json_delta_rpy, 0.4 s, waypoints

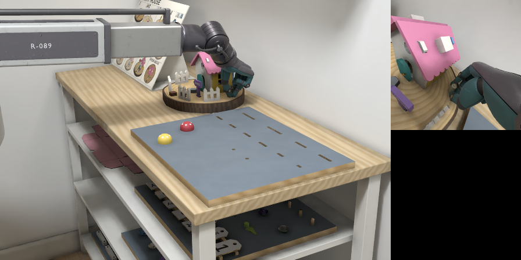R 791 20 45, 0 22 -98, 98 21 5, 4, tips 15 38 121, 24 65 123, 6 48 120, -8 29 65, -17 31 58. Base. Camera 16 -1266 505, 42 83 -36, 89 -46 -3

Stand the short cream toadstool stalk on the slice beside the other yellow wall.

{"arm": {"position": {"x": 1.3, "y": 0.1, "z": 6.6}, "grip": 0.23, "thumb": {"thumb_x": 0.8, "thumb_y": -10.2, "thumb_z": 0.1}, "index": {"index_x": -0.5, "index_y": 7.6, "index_z": 0.0}, "middle": {"middle_x": 0.0, "middle_y": 14.5, "middle_z": 1.6}, "ring": {"ring_x": -0.2, "ring_y": -0.5, "ring_z": 3.8}, "little": {"little_x": -0.1, "little_y": 0.0, "little_z": 4.0}}, "base": {"forward": 0.0, "left": 0.2, "turn_left": 0.0}}
